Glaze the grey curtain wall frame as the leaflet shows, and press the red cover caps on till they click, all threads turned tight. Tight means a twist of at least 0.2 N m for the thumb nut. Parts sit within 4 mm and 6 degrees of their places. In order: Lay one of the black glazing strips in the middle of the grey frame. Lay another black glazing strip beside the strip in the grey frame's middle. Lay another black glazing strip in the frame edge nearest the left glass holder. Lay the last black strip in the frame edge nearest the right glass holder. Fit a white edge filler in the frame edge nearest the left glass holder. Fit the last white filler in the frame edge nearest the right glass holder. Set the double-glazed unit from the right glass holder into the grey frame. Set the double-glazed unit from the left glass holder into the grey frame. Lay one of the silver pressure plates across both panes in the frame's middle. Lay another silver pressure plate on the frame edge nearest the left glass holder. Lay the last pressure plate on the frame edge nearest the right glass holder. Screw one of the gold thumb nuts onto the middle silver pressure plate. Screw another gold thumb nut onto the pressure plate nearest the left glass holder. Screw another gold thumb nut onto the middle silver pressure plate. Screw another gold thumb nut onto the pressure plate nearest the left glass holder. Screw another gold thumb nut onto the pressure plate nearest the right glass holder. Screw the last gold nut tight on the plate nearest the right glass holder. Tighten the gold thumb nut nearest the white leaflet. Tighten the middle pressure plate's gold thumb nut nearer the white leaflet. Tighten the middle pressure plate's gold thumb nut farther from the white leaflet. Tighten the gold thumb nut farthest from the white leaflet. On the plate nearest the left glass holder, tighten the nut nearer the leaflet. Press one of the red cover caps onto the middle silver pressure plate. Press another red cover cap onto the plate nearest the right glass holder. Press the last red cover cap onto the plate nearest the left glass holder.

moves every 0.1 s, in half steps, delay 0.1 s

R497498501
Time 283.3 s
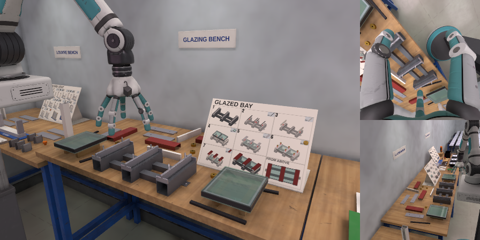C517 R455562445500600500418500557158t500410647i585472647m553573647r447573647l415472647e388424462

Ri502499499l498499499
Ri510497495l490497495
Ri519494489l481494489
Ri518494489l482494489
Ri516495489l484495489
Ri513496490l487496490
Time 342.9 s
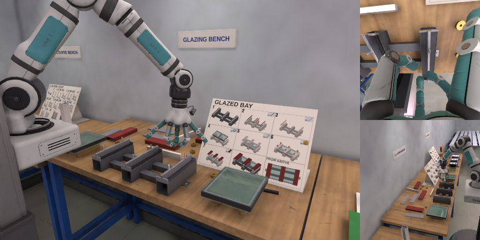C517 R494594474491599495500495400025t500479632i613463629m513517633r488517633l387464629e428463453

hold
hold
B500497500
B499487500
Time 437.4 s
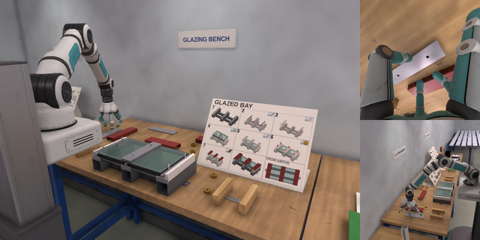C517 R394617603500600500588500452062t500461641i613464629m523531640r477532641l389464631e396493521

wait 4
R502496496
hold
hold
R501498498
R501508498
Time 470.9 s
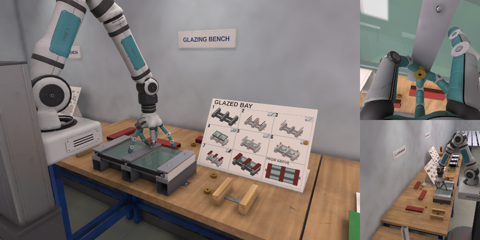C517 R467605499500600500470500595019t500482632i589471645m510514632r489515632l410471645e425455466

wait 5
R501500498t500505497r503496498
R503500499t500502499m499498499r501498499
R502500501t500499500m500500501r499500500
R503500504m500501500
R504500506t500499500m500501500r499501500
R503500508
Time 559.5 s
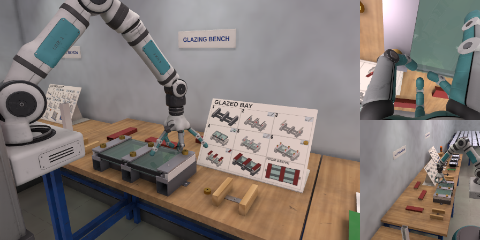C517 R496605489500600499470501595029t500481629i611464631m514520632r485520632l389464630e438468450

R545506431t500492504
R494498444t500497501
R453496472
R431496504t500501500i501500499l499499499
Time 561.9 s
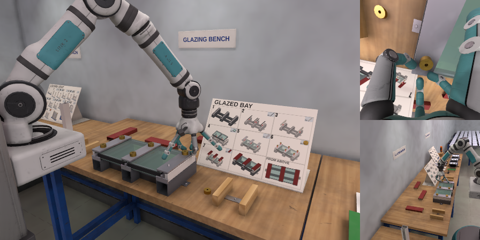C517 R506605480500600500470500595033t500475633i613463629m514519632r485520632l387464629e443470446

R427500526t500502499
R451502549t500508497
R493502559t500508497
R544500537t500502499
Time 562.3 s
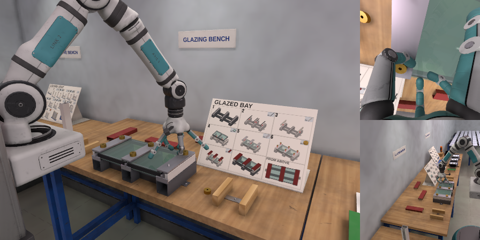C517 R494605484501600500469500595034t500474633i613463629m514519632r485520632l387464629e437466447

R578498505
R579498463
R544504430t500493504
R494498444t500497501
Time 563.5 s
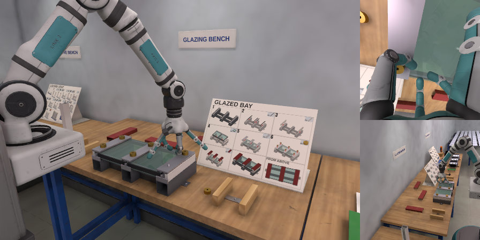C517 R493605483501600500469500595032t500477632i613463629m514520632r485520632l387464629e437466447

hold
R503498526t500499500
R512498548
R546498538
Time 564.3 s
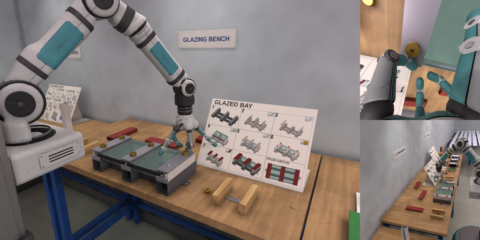C517 R505605487500600499470501595032t500477632i613463629m514520632r485520632l387464629e443471449

R453496472
R431498504
R425500525t500503499
R451502549t500508497
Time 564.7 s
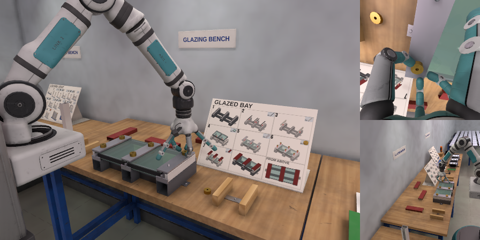C517 R500605479501600500469500595037t500468635i613463629m514519632r485520632l387464629e440467445

R490502560t500509496
R544500537t500503499
R577498511
R566500497t500495503
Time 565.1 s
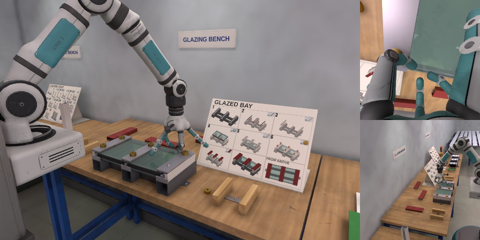C517 R496605489500600499470501595029t500481630i613463629m514520632r485520632l387464629e439469450

R529504486
R514498462
R512496439
R488498447
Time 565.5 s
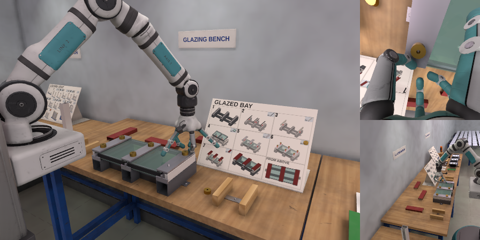C517 R506605486500600500469500595032t500476632i613463629m514520632r485520632l387464629e443471449

R457498474
R433498505
R421500519
R437504520t500509496
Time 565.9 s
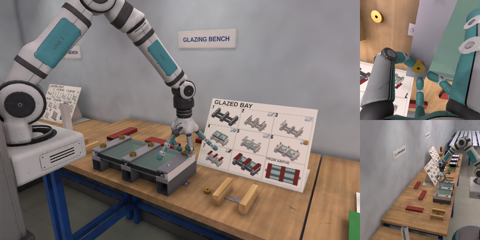C517 R501605480501600501469500595038t500468636i613463629m514520632r485520632l387464629e440467445

Rt500511495
Rt500503499
Rt500500501
hold
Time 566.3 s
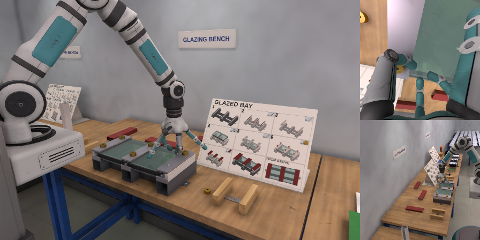C517 R493605483501600500469500595032t500477631i613463629m514520632r485520632l387464629e436466447

hold
R498474499t500497500m502502501r499502501
R503452495500504500500
R516456477500524500500r499502500
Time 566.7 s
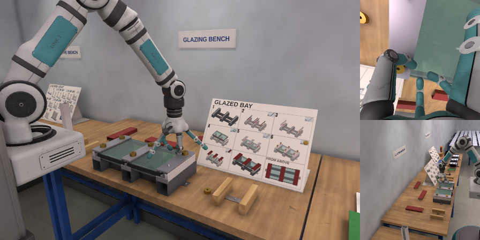C517 R493604482500600500469500595033t500476633i613463629m514520632r485520632l387464629e436465446

R529478459500548500500m501501500
R529492459500570500500
R522498469500586500500
R516498477500594500500
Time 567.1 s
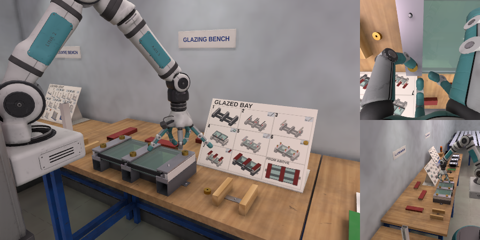C517 R498598476500600500501500600037t500474633i613463629m516521633r484522632l387464629e435463442

R513498478500596500500
R512498479500594500500
R512500481500594500500
R512498481500596500500
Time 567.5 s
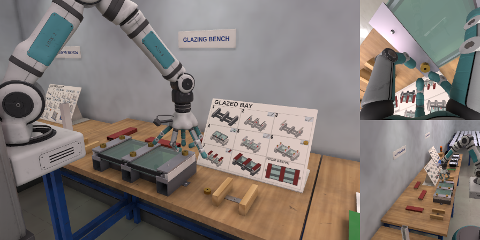C517 R502598471500600500565500576037t500473633i613463629m516522633r484522632l387464629e437463440

R512498481500596500500
R511498483500594500500
R511498483500594500500
R511498483500594500500
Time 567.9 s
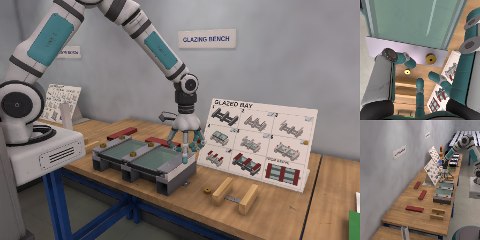C517 R504598468500600500599500515037t500473633i613463629m516522633r484522632l387464629e438464438

R511498483500594500500
R511500483500596500500
R511500483500596500500
R509498482498594499500
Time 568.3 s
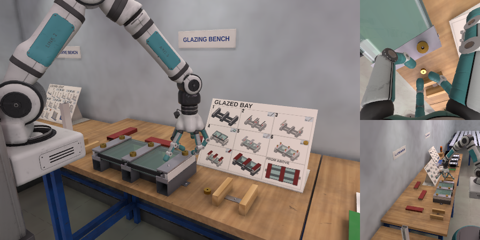C517 R507598465499600500585501448037t500473633i613463629m516522633r484522632l387464629e439464437

R508498484498594499500
R511498483500596500500
R512498481500596500500
R512498481500594500500
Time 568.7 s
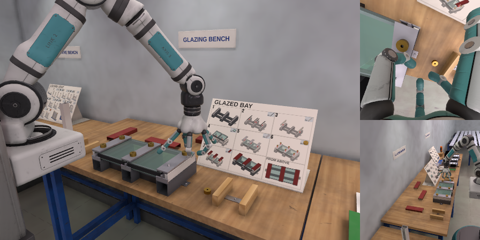C517 R509598461499600500531500405037t500473633i613463629m516522633r484522632l387464629e441465436

R512498481501594498500
R512498479501594498500
R513498478500594500500
R516498477500596500500
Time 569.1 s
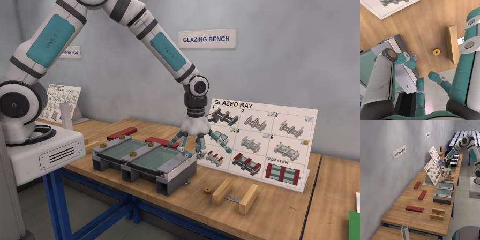C517 R512598457500600501462501407037t500473633i613463629m516522633r484522632l387464629e442465434

R519500471498590499500
R531510455498566499500
R540528442500538500500
R530564457500518500500
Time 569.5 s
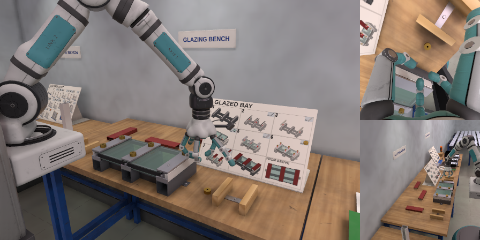C517 R517599451500600500415500447037t500473633i613463629m516522633r484522632l387464629e445467432

R511592483
R498588499
R496564500
R496532498
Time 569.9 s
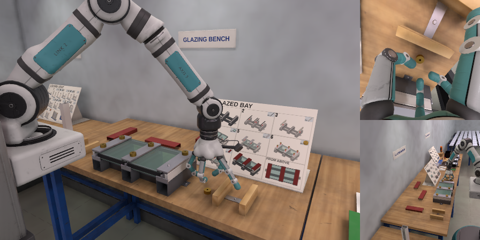C517 R521615445499600500411499454037t500473633i613463629m516522633r484522632l387464629e455476431

R496510498
hold
hold
hold
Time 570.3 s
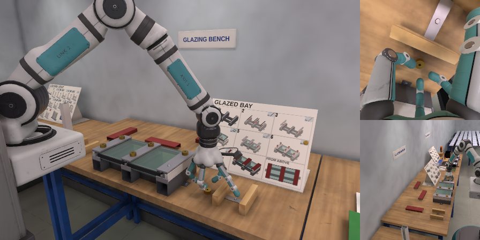C517 R521620445500600500411500454037t500473633i613463629m516522633r484522632l387464629e457479431

hold
hold
R497496501
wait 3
R498516499
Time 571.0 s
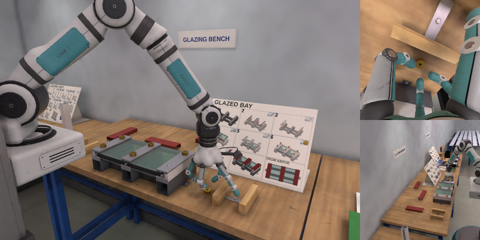C517 R521620445500600500411500454037t500473633i613463629m516522633r484522632l387464629e457479432

R498532499
R496538498
R498532499
R496520498
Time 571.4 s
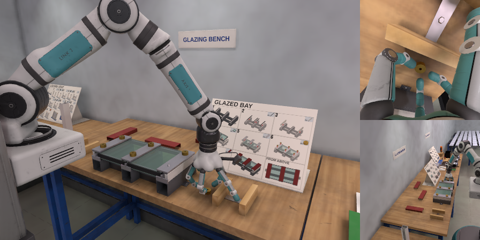C517 R521625445500600500411500454037t500473633i613463629m516522633r484522632l387464629e460482432

hold
hold
R498498499
Rt500502500m499499500r501499500
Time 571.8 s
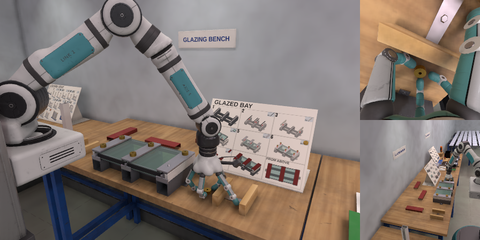C517 R521628445500600500411500454037t500473633i613463629m516522633r484522632l387464629e461484432

R498500499t500505500m497496500r503496500
R498502499t500505500
Rt500505500m497496500r503496500
Rt500504500m497496500r503496500
Rt500504500m497496500r503496500
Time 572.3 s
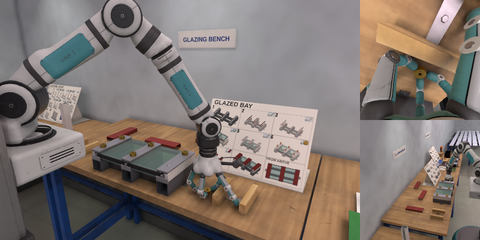C517 R521628445500600500411500454027t500479633i613463629m513518633r487518632l387464629e461484432

Rt500504500m497496500r503496500
Rt500502500m498498500r503496500
Rt500502498i499500501m498498498r501499498
Rt500504496i496501504m497497496r502497496l503501503
Rt500507494i494502505m496495495r503495495l507502506
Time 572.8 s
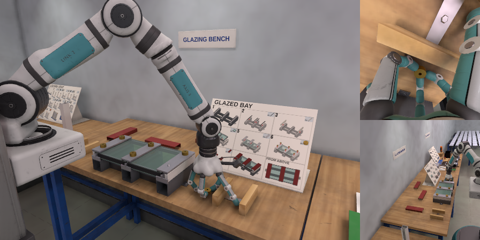C517 R521628445500600500411500454021t500482633i613463629m511515633r489515633l387464629e461484432

R498494499i494502505l508502506
R498472499t500506496i494502505l507502506
R498448499i494502505l506502505
R498420499i494502505l506502504
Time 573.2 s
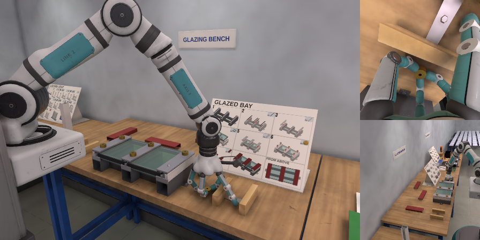C517 R521627445500600500411500454020t500482632i607465634m511515632r489515632l395466636e460483432

R496398500i494502504
R496382500i494502504l503501502
R486386502i494502504l506502503
R450420511i493502504l507502504
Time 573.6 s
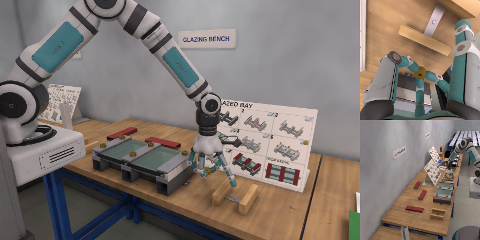C517 R521606445500600500411500454020t500482632i599468640m511515632r489515632l401468640e450471430

R417458519500494500500l505502503
R425484516500464500500l505502503
R454494508499430502500i497501502l504501502
R476500504501412503500i497501501l503501501
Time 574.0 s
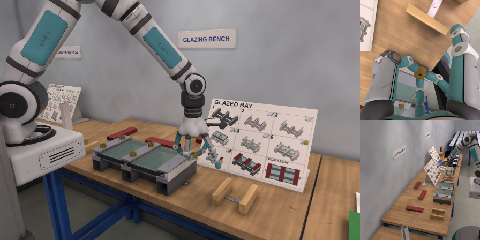C517 R508595448501600500417501444020t500482632i593469643m511515632r489515632l407470643e437461430

R483500503501408503500
R486498502500408500500r504496497l502500500
R486498502500408500500i499501500
R486498502502408501500
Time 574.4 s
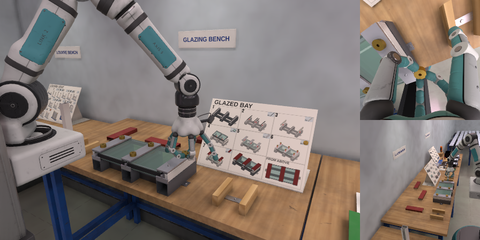C517 R504595449500600500469500405020t500483632i590471645m511515632r489515632l410471645e435460430

R486498502502408501500
R487498500500408500500
R487498500500408500500
R487498503500408500500
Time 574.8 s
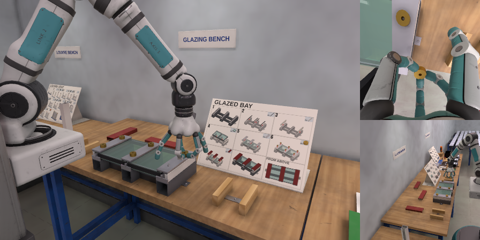C517 R501595450499600500536500407020t500483632i589471645m511515632r489515632l411471645e434459430

R487498503500408500500
R488498501500408500500
R487498500500408500500
R487498500500406500500
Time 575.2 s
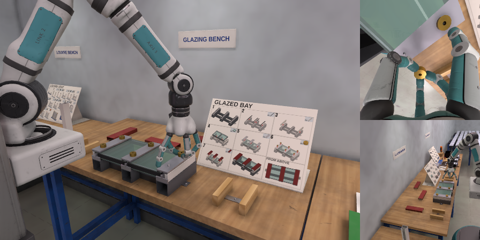C517 R499595450500600499587500450020t500483632i589471645m511515632r490515632l411471645e432458430

R488498501502406501500
R487500503502408501500
R486500502500408500500
R486498502500408500500
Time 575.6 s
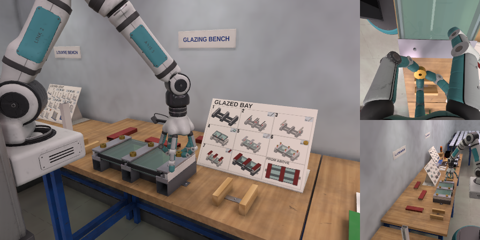C517 R496595451500600500599500517020t500483632i589471645m511515632r490515632l411471645e431458430

R488496501500408500500
R488498501500408500500
R486500502500408500500
R484500501500408500500
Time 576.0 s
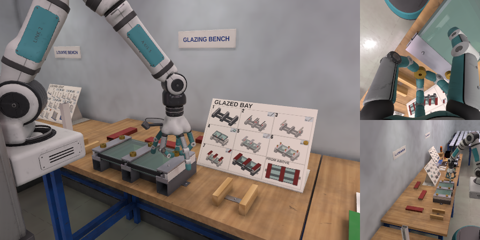C517 R494595452500600500566500575020t500483632i589471645m511515632r490515632l411471645e429457430

R484498501500408500500
R483498503500410500500
R480500504500416500500
R480506504500436500500
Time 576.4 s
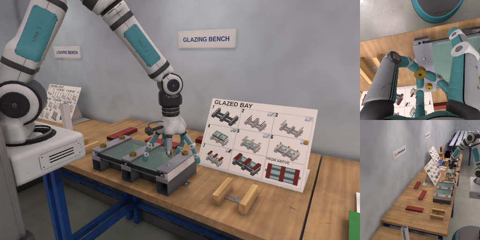C517 R491595452500600500504500600020t500483632i589471645m511515632r490515632l411471645e427456430

R483510503500460500500
R488508501500480500500
hold
hold
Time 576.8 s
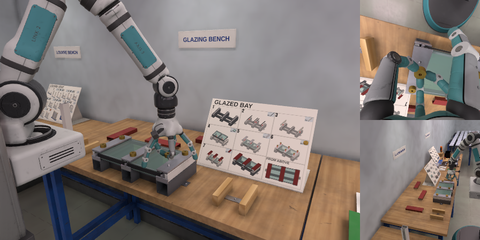C517 R487597453500600499470501595020t500483632i589471645m511515632r490515632l411471645e426456431

hold
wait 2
R499500497
hold
hold
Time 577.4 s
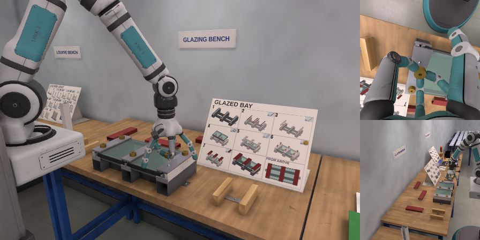C517 R487597453500600500470501595020t500483632i589471645m511515632r490515632l411471645e427456431

R501498498
hold
hold
R499504497t500505498r503495497
R499508497
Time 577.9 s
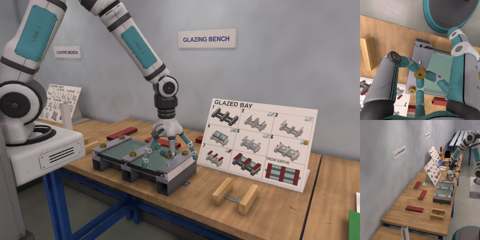C517 R488597453500600500470501595020t500483632i589471645m511515632r490515632l411471645e427456431

R499508497
R501508498
R498510499
R498510499
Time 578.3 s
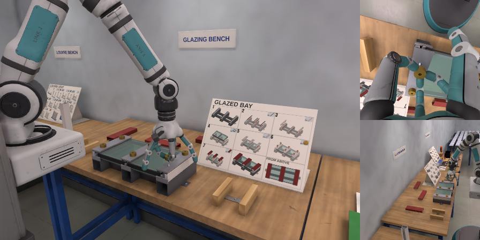C517 R488599453500600500470501595020t500482633i589471645m511514632r489515632l411471645e428457431

R498508499
R501508498
R499508497t500506496
R498510499
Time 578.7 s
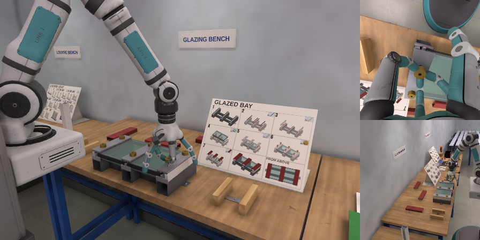C517 R488602453500600499470501595020t500482633i589471645m511514632r489515632l411471645e430458432

R498510499
R498508499
R498508499
R498508499
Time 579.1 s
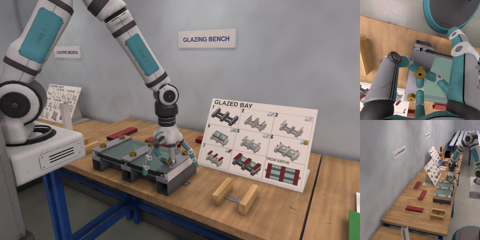C517 R488604453500600500470501595020t500482632i589471645m511515632r489515632l411471645e432459432

hold
R498498499
hold
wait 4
R498498499502500501500t500504497m497497498r503497497
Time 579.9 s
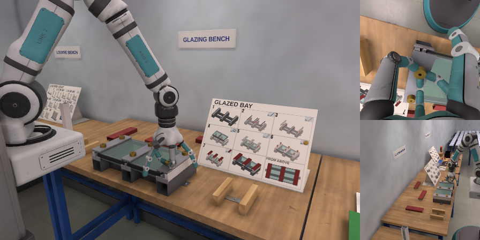C517 R488605453500600500470501595020t500483632i589471645m511514632r489515632l411471645e432459433

R500500500t500501499m499499499r501499499
Rt500499500m500501500r500501500
R500498504
R501498507t500499500m500501500r499501500
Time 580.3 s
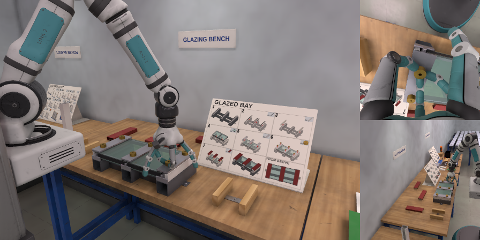C517 R488605453500600500470500595021t500481632i589471645m511515632r489515632l411471645e432459433

R500500509t500499500m501501500r499501500
R496500512t500498499i503499499m502503500r498503500l497499499
R486500515t500497499m503503500r497503500
R460502523t500498498
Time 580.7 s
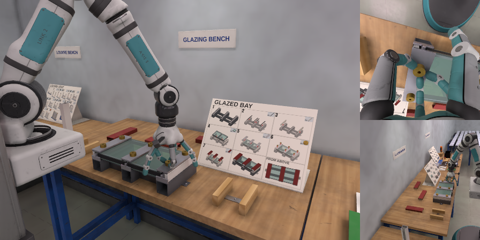C517 R487605454500600500470500595028t500475634i590471644m512517632r488517632l410470644e432459433

R439502532
R456500549t500507496
R494498557t500507497
R544500537t500502500i509497494m500501500l490497494
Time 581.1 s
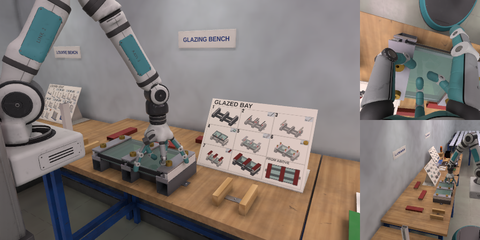C517 R479605463500600500470500595032t500475631i592470644m514519632r486519632l409470644e428458436

R579500508i511496494r500501500l489497493
R583500468t500494504l490498494
R545508431t500493505
R495500442i503499497l495498497
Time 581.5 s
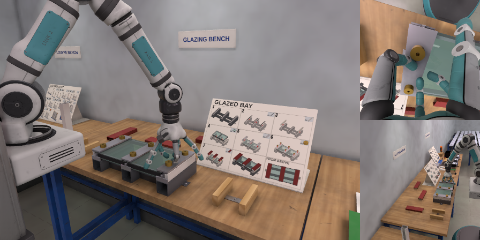C517 R492605461500600500470500596031t500477631i603466638m514519632r486519632l398467638e434461438

R453496472t500499501i506498494r500500501l493498495
R431498504i508498493l493498494
R428500524t500502499i509497492l494498495
R454502549t500508497
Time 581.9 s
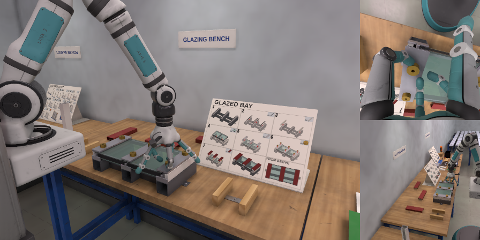C517 R483605456500600500470500595037t500469635i606466635m514519632r486520633l391465633e431458434

R495500560t500507497i507498494
R544500537t500502499i504499496
R578500505i504499496
R581498467t500494503
